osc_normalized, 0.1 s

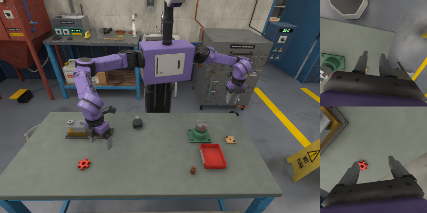R 557 -453 131, 0 1 -100, 68 74 1, 81. L 425 299 147, 0 0 -100, 25 97 0, 34. Base. Camera 1123 -362 722, -77 24 -59, 27 96 3

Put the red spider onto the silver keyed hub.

[0.009, -0.130, -0.051, 0.003, 0.001, -0.012, -0.72, 0.000, 0.000, 0.000, 0.000, 0.000, 0.000, 0.27, 0.000, 0.000, 0.000]
